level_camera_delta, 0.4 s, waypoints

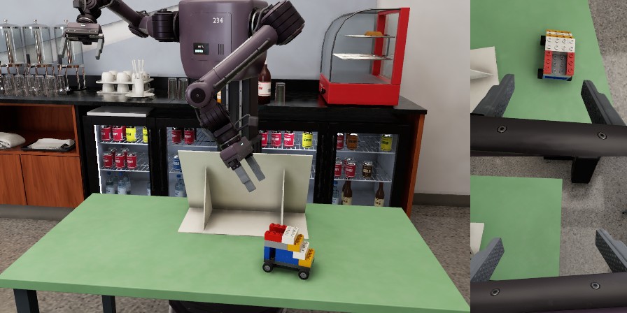R -532 88 1463, -1 75 -66, -100 -4 -2, 110. L 60 400 1071, 54 82 -20, -34 0 -94, 80. Base. Camera 633, 0 29 96, 100 -1 0

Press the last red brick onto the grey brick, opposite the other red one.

R501500500500500500500 L497497501500500500500 B500500500
